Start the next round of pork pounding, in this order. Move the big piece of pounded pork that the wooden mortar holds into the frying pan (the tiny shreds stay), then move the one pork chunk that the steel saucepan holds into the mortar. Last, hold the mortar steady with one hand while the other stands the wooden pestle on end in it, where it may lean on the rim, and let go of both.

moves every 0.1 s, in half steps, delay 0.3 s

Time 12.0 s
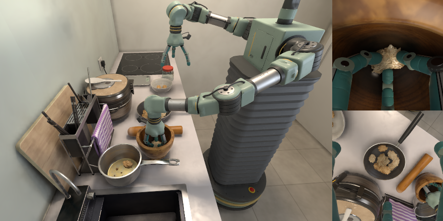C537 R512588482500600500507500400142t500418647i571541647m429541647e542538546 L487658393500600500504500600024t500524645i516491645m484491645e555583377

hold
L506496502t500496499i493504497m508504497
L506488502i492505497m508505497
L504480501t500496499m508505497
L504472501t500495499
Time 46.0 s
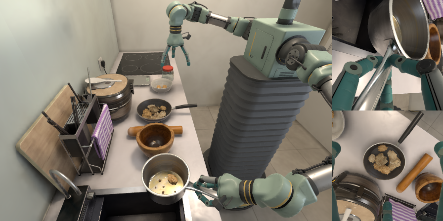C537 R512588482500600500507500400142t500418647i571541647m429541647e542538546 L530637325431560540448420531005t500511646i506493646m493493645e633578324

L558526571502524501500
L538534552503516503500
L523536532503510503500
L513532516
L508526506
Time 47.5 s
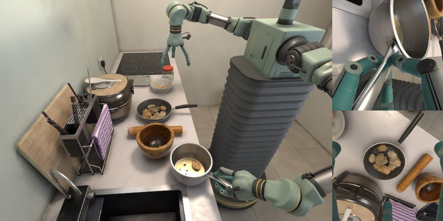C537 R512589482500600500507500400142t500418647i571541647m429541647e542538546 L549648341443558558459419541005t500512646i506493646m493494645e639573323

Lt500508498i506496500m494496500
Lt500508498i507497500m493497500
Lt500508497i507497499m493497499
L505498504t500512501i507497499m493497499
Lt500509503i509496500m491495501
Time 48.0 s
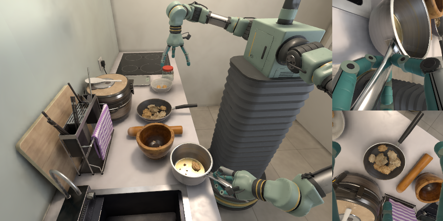C537 R512589482500600500507500400142t500418647i571541647m429541647e542538546 L549649341443559558458419541012t500516644i509491645m489491644e639573323

Lt500505504i510496502m491496503
hold
hold
Li502500501
hold
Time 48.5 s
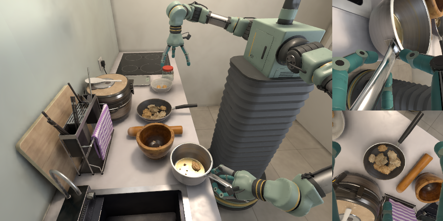C537 R512588482500600500507500400142t500418647i571541647m429541647e542538546 L549649341443559557458419541038t500529646i522486646m478486645e639573323

hold
hold
L504478501t500498499i498502499m501501500
L504458501t500494498i493504497m505504498
L504434501t500498500i498501500m501501500
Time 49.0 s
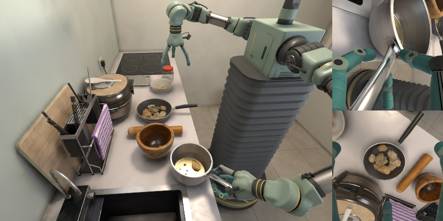C537 R512588482500600500507500400142t500418647i571541647m429541647e542538546 L549649341443559558458419541041t500528647i525486647m476486646e639573323

Re500500497 L503426505t500496499i495502499m504503499e458384494
L503430505t500502501i503498501m498499501
L505442504
L506464502t500503501
hold
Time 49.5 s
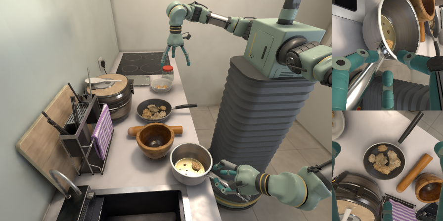C537 R512588482500600500507500400142t500418647i571541647m429541647e542538546 L549639341443559557458419541031t500524646i520488645m479488645e634559322

hold
hold
hold
hold
hold
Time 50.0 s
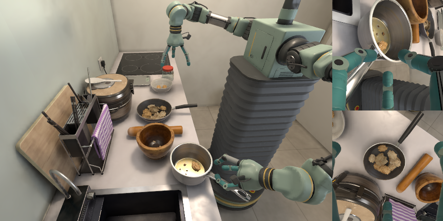C537 R512588482500600500507500400142t500418647i571541647m429541647e542537546 L549633340443558557458419541038t500527647i523486646m477487646e632549323

L506494505
hold
hold
L505496504
hold
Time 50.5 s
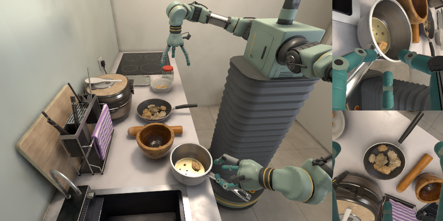C537 R512589482500600500507500400142t500418647i571541647m429541647e542537546 L549633341443558558458419541038t500527647i523486646m477487646e632549323

hold
hold
L503496505
L506496508501502498500
L511496512503504497500e504514498
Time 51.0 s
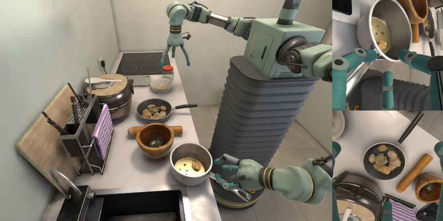C537 R512589482500600500507500400142t500418647i571541647m429541647e542537546 L549633341443558558458419541038t500527647i523486646m477487646e632549323

L513496516505506497500e511516499
L515496520508506496500e513526497
L518498525509508495500e517528498
L520500529509510492500e517532498
L520504535510512490500e514538499
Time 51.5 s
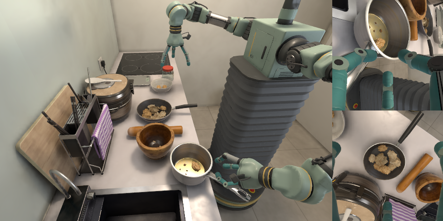C537 R512588482500600500507500400142t500418647i571541647m429541647e542537546 L550633343445558560458419540038t500527647i523486646m477487646e632550323

L519508539510512488500e510544498
L520512542510514488500e506552499
L517512545507516485500
L513516547507518482500
L510518547504518480500e485558503
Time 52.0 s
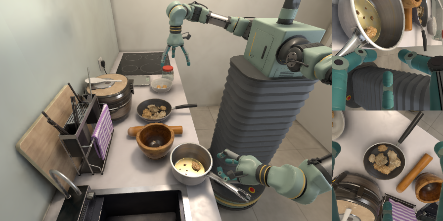C537 R512589482500600500507500400142t500418647i571541647m429541647e542537546 L554635350454557569455419537038t500527647i523486646m477487646e635556322

L506522546499518479500
L499522546494520476500
L491522545489520475500
L484522538484518476500e450550510
L476518532478516477500
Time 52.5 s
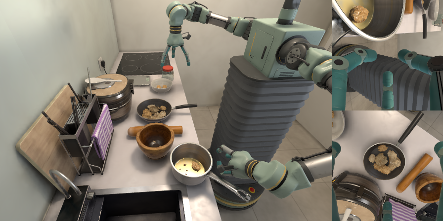C537 R512588482500600500507500400142t500418647i571541647m429541647e542537546 L557640359472560575449424541038t500527647i523486646m477487646e634567323

L467514524472512477500
L459508518468508479500
L454502511464504481500e426520517
L450496508462502484500i501501501e423508517
L446490505459498484500e421504520
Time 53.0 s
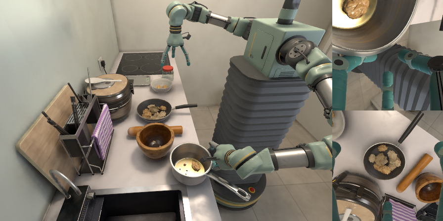C537 R512589482500600500507500400142t500418647i571541647m429541647e542537546 L551645367495575566442444559038t500527647i523485646m477487646e622579326

L446486502456492484500i501503501e420498522
L443478502456488487500i501505500
L443472500456486490500i500506500
L444466498458484494500i500507499
L446462497460482498500i500508499
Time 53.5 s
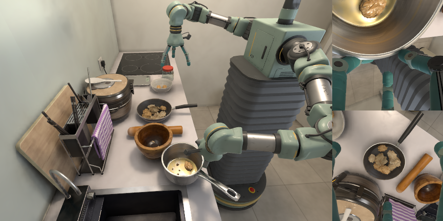C537 R512588482500600500507500400142t500418647i571541647m429541647e542537546 L541645366504590543435470570040t500527647i523481647m477487646e609579329

L454462493463482501500i502506499
L458462494466484503500i502507499
L465464495472486505500i502508499e458474517
L474470497478488505500
L481474497485490503500
